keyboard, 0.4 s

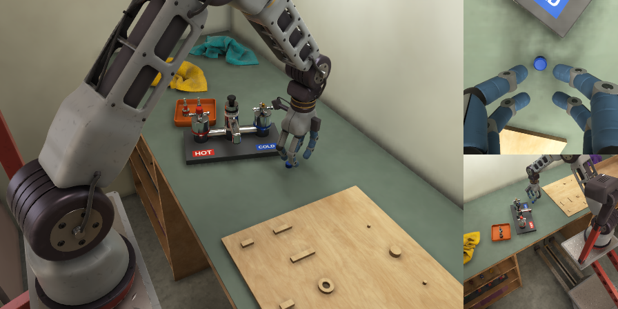R 165 641 776, -1 100 -1, 71 1 71, 28, tips 19 -22 146, 18 22 147, -18 22 146, -18 -22 146. Base. Camera 690, 0 64 77, 100 1 0

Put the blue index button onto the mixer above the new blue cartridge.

> f8 s1
